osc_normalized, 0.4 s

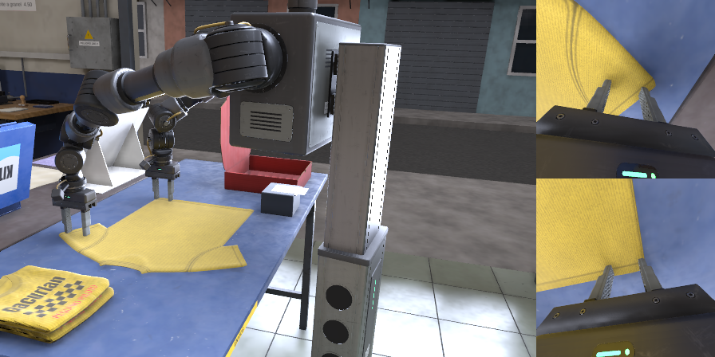R 617 -203 816, 0 0 -100, 99 16 0, 44. L 639 154 817, 0 0 -100, 99 16 0, 50. Base. Camera -332 968 1331, 40 -87 -28, -90 -43 4

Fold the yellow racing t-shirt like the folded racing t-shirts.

[0.001, 0.000, -0.027, 0.000, 0.000, 0.000, 0.20, 0.001, 0.000, -0.030, 0.000, 0.000, 0.000, 0.09, 0.000, 0.000, 0.000]
